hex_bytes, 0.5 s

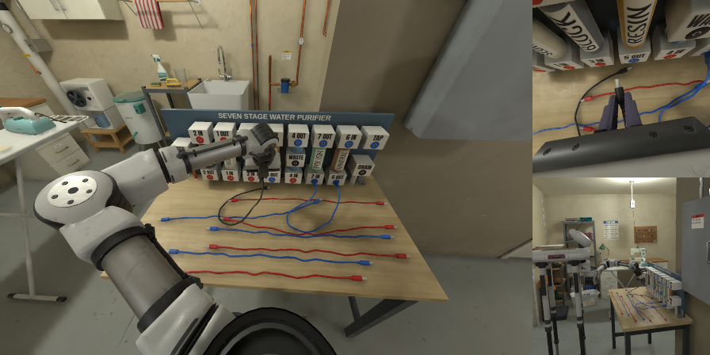R -13 430 518, -3 91 42, 100 0 7, 13. Base. Camera 590, 0 65 76, 100 0 0

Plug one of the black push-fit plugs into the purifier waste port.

912D6789A76B80F935FFF800800800
